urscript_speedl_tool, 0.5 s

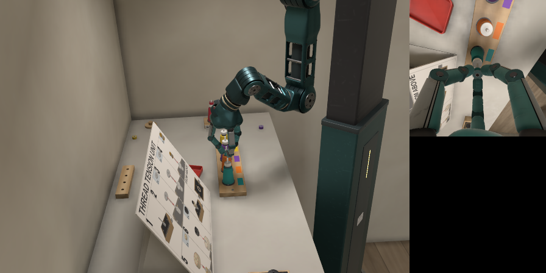R 31 685 1158, 0 100 0, 96 0 -27, 15, tips 0 -16 152, 13 8 152, -14 8 152. Base. Camera 822, -3 48 88, 100 6 0

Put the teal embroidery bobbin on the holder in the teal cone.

speedl(in_tool([-0.002, 0.002, 0.025, 0.00, 0.00, 0.00]), a=5)
rq_move(255)
set_thumb([0.000, -0.003, -0.001])
set_index([0.004, 0.000, 0.001])
set_middle([-0.004, 0.002, 0.002])
set_base([0.000, 0.000, 0.000])
